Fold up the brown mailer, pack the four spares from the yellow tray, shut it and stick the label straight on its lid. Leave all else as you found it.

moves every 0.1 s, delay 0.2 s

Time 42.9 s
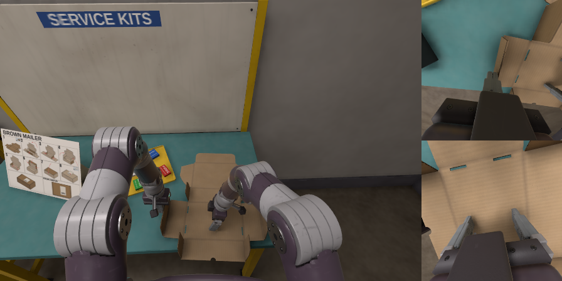C544 R503720355473596502503499600087e528605322 L451701354499600500600501497000e451580328

L534489499
L527499500
L518508500
L506516501
L498522501
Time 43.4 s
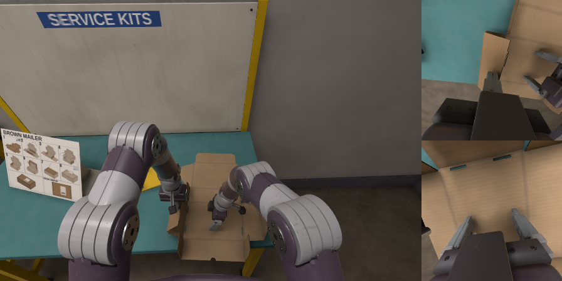C544 R502720355473596502503499600087e528605322 L466695353500600500600500497000e462574324

L493528500
L493531500
L495533500
L497533500
L499527500
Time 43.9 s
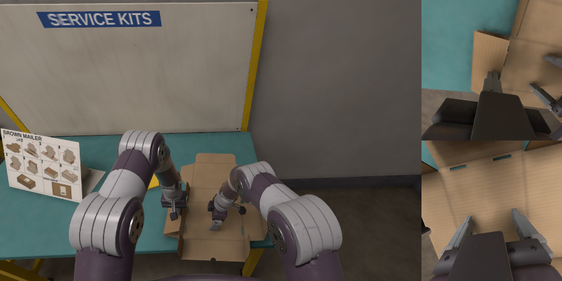C544 R503720354473596502503499600087e528605322 L465710354500600500600500497000e462587330

L500516499
L494489500
L484466500
L471459501
L462467499
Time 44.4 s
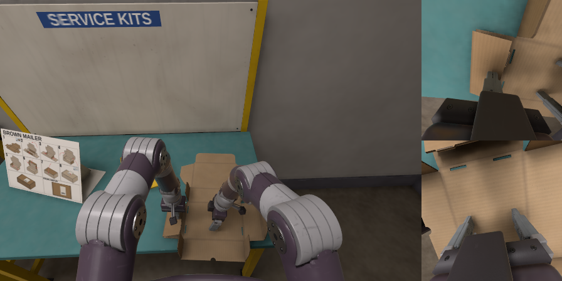C544 R502720354473596502503499600087e528605322 L463713354500600500600500497000e461592331

L461482488
L466495474
L477504459
L488507451
L500510447
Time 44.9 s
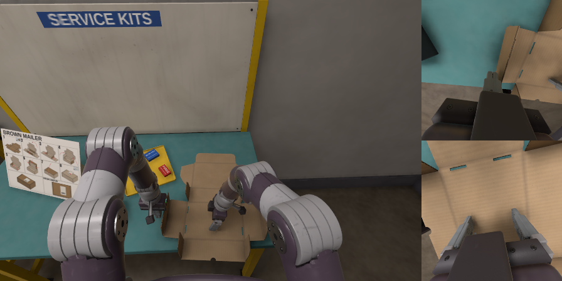C544 R503720355473596502503499600087e528605322 L446703347501600500600499497000e449579326

L510511449
L521512453
L529513457
L533514459
L535515462
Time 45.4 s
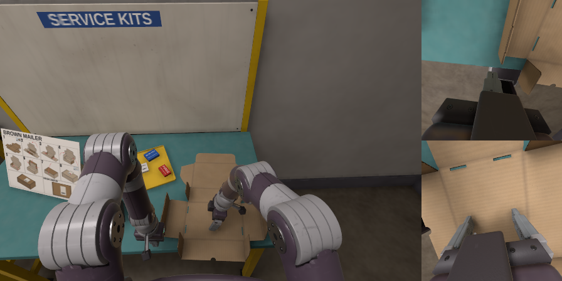C544 R503720355473596502503499600087e528605322 L450708321500600500600500497000e448581323

L541516475
L544515489
L530510497
L512504500
Le498498492
